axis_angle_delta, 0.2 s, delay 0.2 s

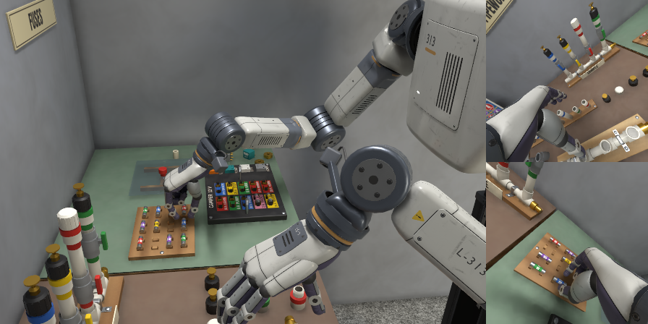R 596 -172 48, -1 0 -100, 100 -1 -1, 8, tips 15 30 125, 15 64 126, 6 43 74, -10 40 66, -21 39 59. L 471 298 204, 0 1 -100, -100 0 0, 96, tips 15 12 123, 21 -106 124, 4 -106 125, -13 -107 122, -28 -104 102. Base. Camera 557 707 629, -10 -88 -46, -99 11 0

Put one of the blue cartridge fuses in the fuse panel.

right position: 0.0 -0.2 -1.2; rotation: -0.16 -0.99 0.01 0.5; gripper: 0.8; thumb: 0.0 0.0 0.0; index: 0.0 -0.1 -0.1; middle: 0.0 0.0 0.0; ring: 0.0 0.0 0.0; little: 0.0 0.0 0.0
left position: 0.0 0.0 0.0
base: 0.0 0.0 0.0
